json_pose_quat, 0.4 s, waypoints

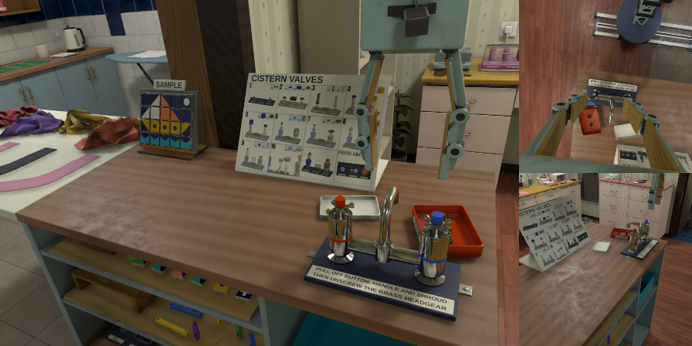R 694 -262 1135, 2 -1 -100, 0 100 -1, 91. Camera 141 -331 1399, 77 45 -46, 46 -88 -10
{"arm": {"position": [0.694, -0.262, 1.135], "rotation": [0.009, 0.000, 1.000, -0.006], "gripper": 0.091}}

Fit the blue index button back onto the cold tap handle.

{"arm": {"position": [0.685, -0.254, 1.134], "rotation": [0.001, -0.001, 1.000, 0.002], "gripper": 0.151}}
